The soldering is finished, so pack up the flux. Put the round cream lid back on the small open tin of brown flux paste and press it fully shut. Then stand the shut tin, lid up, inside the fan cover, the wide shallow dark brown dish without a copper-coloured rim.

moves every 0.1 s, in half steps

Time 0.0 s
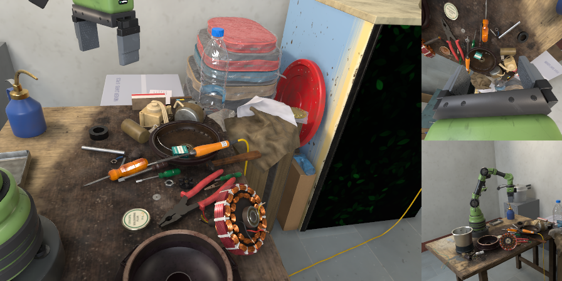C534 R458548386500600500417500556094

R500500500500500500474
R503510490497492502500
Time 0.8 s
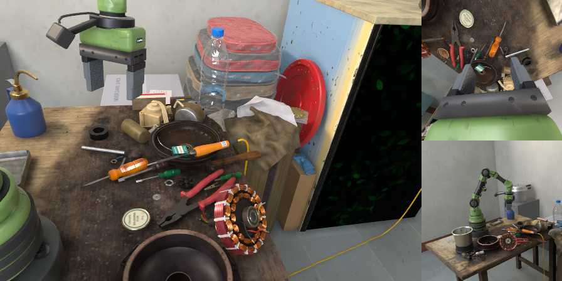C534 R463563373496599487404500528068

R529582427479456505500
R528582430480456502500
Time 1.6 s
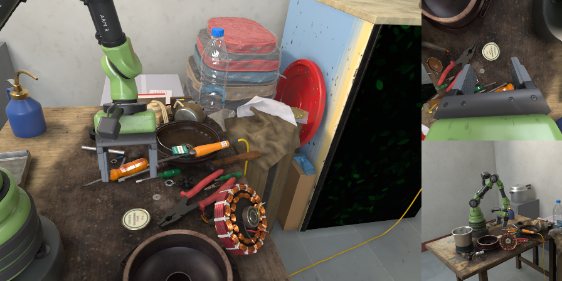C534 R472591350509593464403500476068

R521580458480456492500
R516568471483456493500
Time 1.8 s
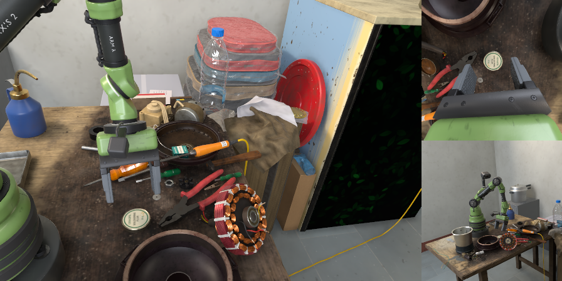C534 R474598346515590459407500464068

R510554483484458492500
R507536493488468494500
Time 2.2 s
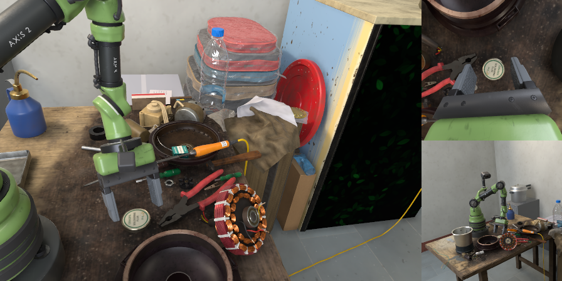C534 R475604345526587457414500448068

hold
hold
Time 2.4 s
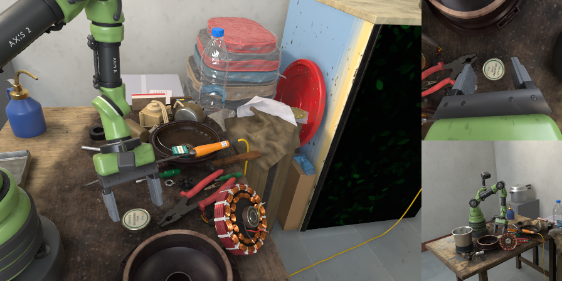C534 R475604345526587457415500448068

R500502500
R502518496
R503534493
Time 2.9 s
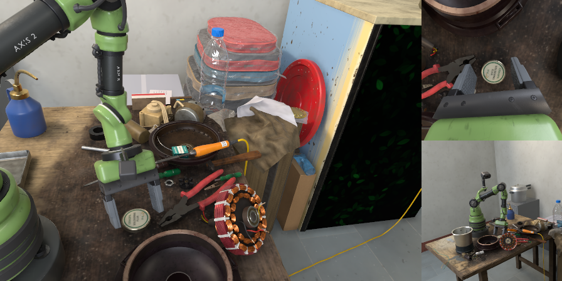C534 R475608344526587457414500448068

hold
R500508500
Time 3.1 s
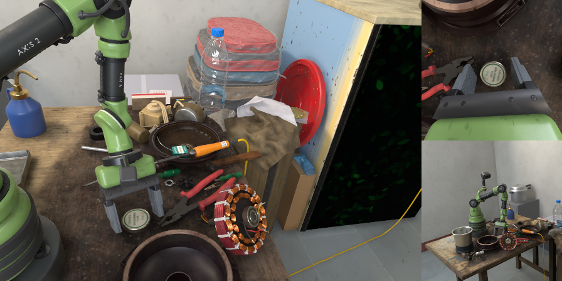C534 R476610344526587457415500448068

hold
hold
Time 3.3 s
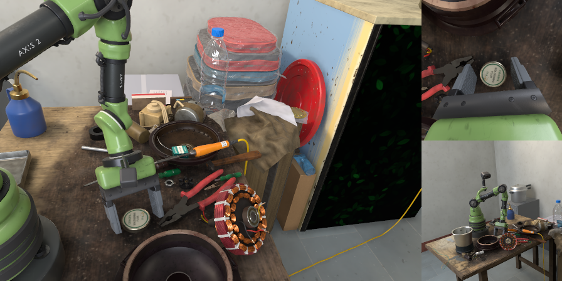C534 R476611344526587457414500448068

hold
R500500500500500500460
R500500500500500500460
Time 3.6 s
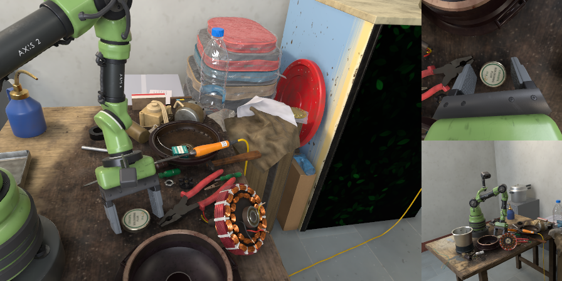C534 R475611344526587457414500448057

R500500500500500500460
R500500500500500500490
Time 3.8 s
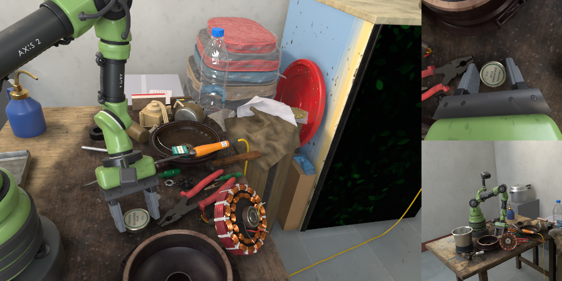C534 R475611344526587457414500448052

R504486502500500500490
R512462506500500500490
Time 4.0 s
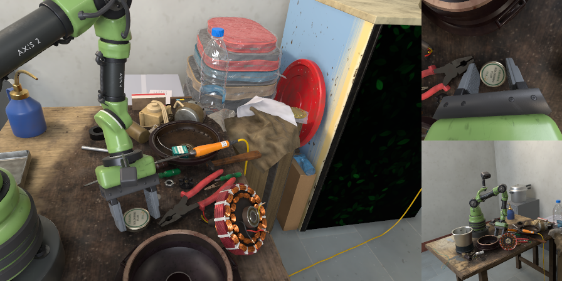C534 R476610344526587458415500448052

R532442517
R558440529
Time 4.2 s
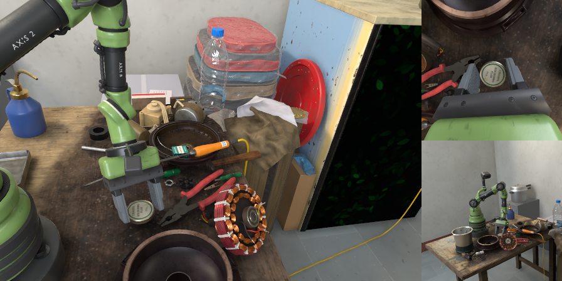C534 R478604345526587458414500448052

R582454542
R600472549
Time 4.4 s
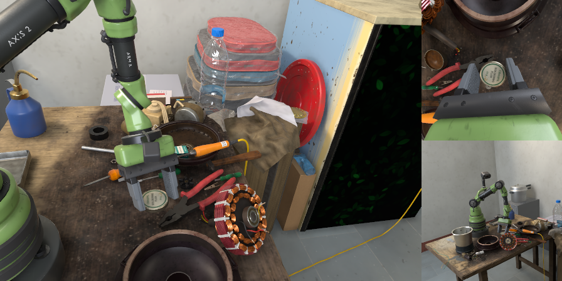C534 R486601349526587457414500448052

R606490554
R610500556
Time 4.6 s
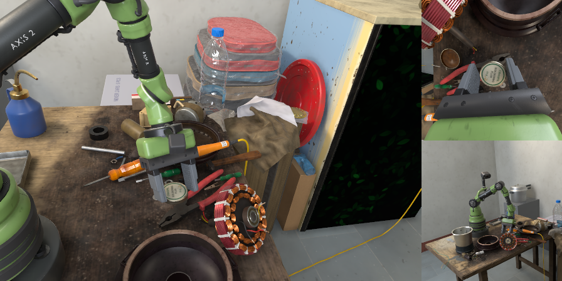C534 R495600353525587457414500449052

R606506554
R601508550
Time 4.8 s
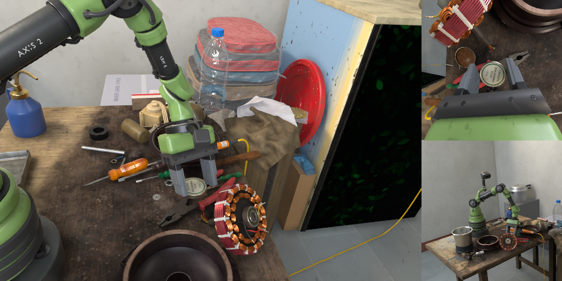C534 R503600358525587457414500449052

R586510544
R570512536
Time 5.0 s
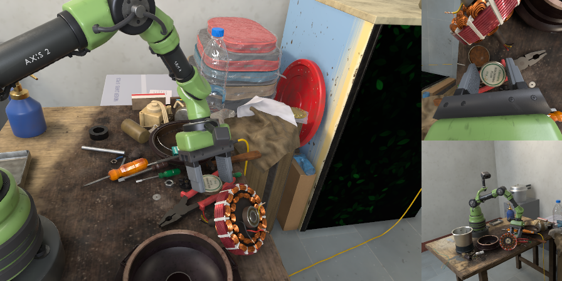C534 R511601361525587457414500449052

R550510525
hold
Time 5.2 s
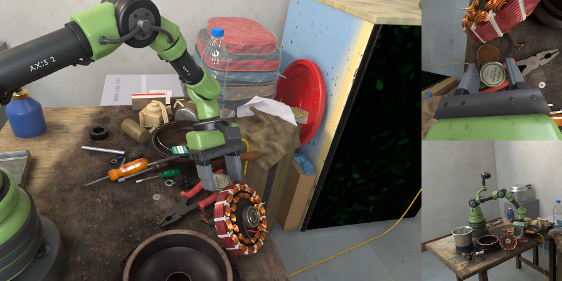C534 R515602363525587457414500448052

hold
hold
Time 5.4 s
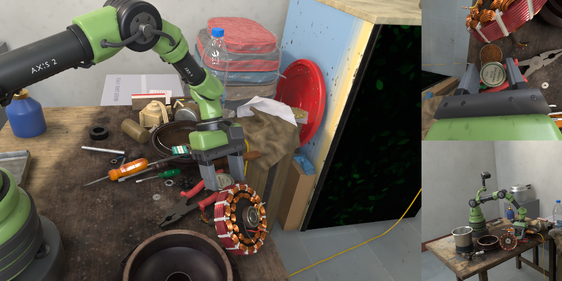C534 R515602364526587458414500448052

hold
R511506485
R521514468
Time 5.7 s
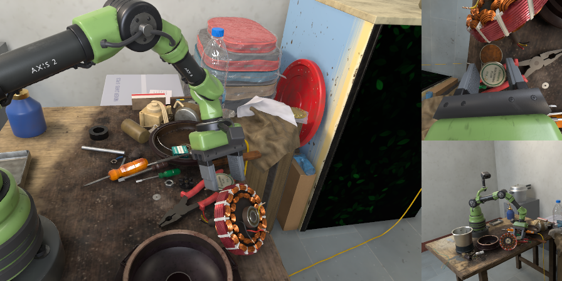C534 R516602363526587458414500448052

R526518461
R523518464
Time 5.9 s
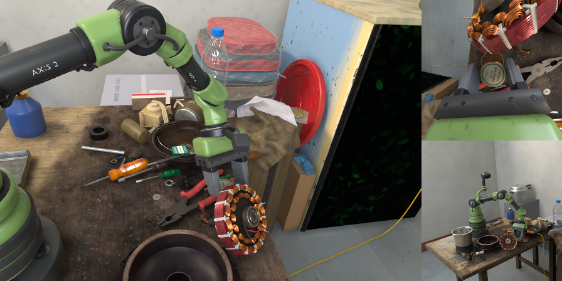C534 R518604360526587458414500448052

R517514475
R510512483
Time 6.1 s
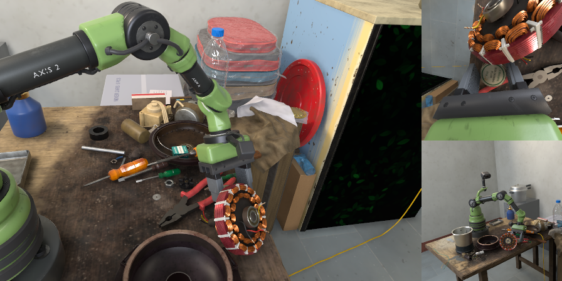C534 R520605357526587458414500448052

R506510491
R502510496
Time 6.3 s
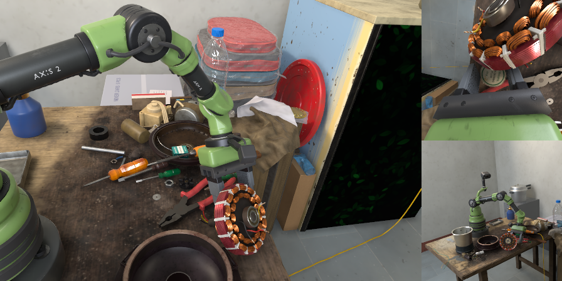C534 R520606356526587458415500448052

R502510499
R500510500
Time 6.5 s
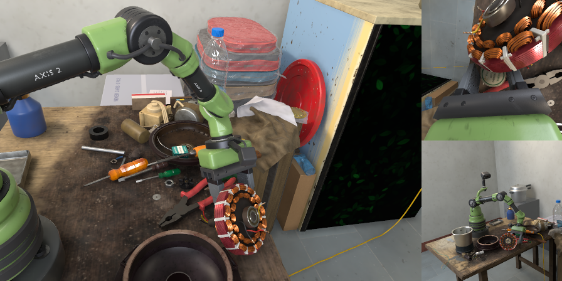C534 R520607356526587457415500448052

R500510500
R498512501
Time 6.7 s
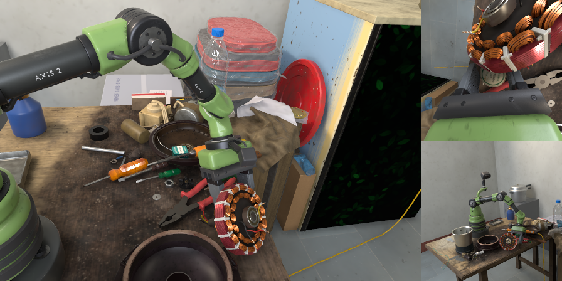C534 R520607356526587457414500448052

R497516502
R495516504
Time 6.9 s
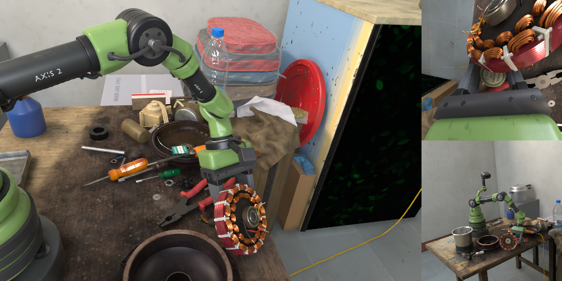C534 R520607356526587457414500448052

R494516502
hold
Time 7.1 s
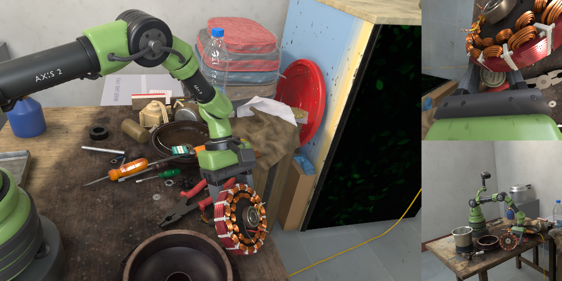C534 R520608356526587457414500448052

R497508502
R498502501
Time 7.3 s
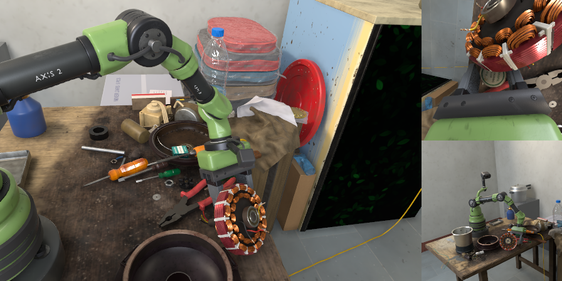C534 R520608357527586457415501448052

hold
hold
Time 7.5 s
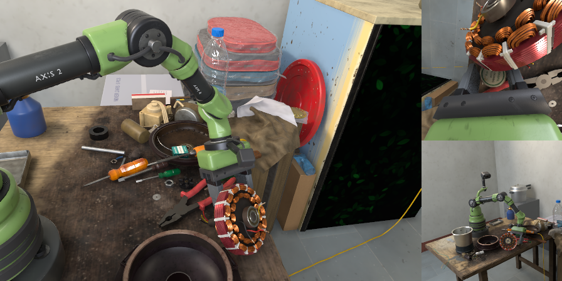C534 R520608357526587457415500448052

hold
R500502500500500500510
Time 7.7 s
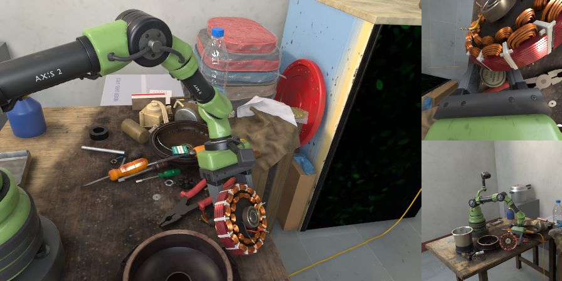C534 R520608357526587458415500448052

R500502500500500500509
hold
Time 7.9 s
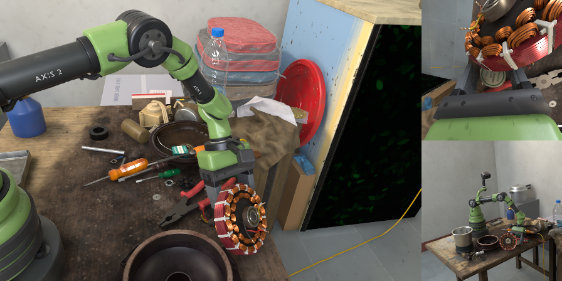C534 R520608357526587457415500448061

hold
R500494500
R500486503
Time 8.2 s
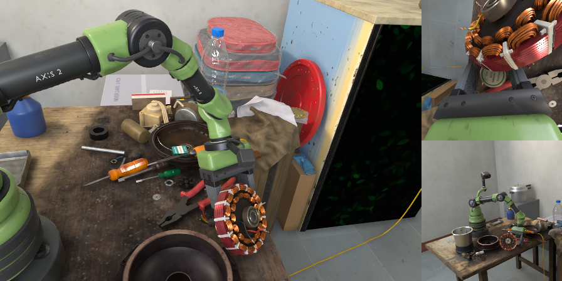C534 R520608357526587458415500448061

R498480504
R497482507
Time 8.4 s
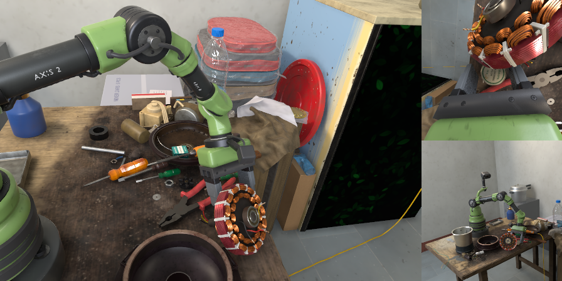C534 R520606357526587458415500448061

R496486505
hold
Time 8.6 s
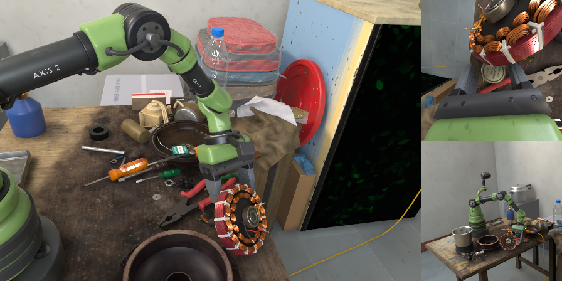C534 R520605358526587458415500448061

hold
hold
hold
